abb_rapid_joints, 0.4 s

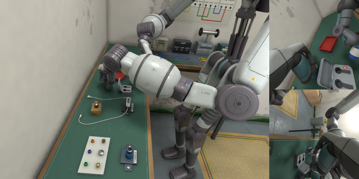R joints 22 47 -48 125 -123 41 98, 461 -20 101, 67 29 -69, -43 90 -3, 2, tips 24 38 134, 28 67 135, 9 54 84. L joints 32 18 -40 93 50 -65 -33, 595 -59 12, 3 -6 -100, -34 94 -6, 0, tips 24 -44 133, 28 -68 135, 8 -55 79. Torso joints 562. Camera 668 675 489, -25 -80 -55, -97 24 9
T_ROB_R: MoveAbsJ [22.3,46.8,-48.3,125.2,-122.7,41.3,97.8], vmax, fine, tool0;
T_ROB_R: g_MoveTo 2.0;
T_ROB_R: Set_thumb [24.3,38.4,133.6];
T_ROB_R: Set_index [27.6,67.3,135.3];
T_ROB_R: Set_middle [8.6,54.2,84.2];
T_ROB_L: MoveAbsJ [32.0,18.1,-40.3,93.2,49.8,-64.6,-33.2], vmax, fine, tool0;
T_ROB_L: g_MoveTo 0.0;
T_ROB_L: Set_thumb [24.4,-44.5,132.6];
T_ROB_L: Set_index [28.1,-68.2,135.5];
T_ROB_L: Set_middle [8.4,-55.5,78.7];
Set_torso [562.0];

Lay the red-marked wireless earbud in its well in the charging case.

T_ROB_R: MoveAbsJ [22.4,37.7,-43.3,122.9,-132.8,54.6,123.4], vmax, fine, tool0;
T_ROB_R: g_MoveTo 0.3;
T_ROB_R: Set_thumb [24.2,41.5,131.9];
T_ROB_R: Set_index [28.4,64.6,133.8];
T_ROB_R: Set_middle [8.6,54.2,85.2];
T_ROB_L: MoveAbsJ [33.7,18.5,-37.9,95.4,53.7,-69.4,-28.9], vmax, fine, tool0;
T_ROB_L: g_MoveTo 0.2;
T_ROB_L: Set_thumb [25.8,-47.2,131.8];
T_ROB_L: Set_index [28.5,-64.3,133.5];
T_ROB_L: Set_middle [8.4,-54.7,79.4];
Set_torso [563.0];
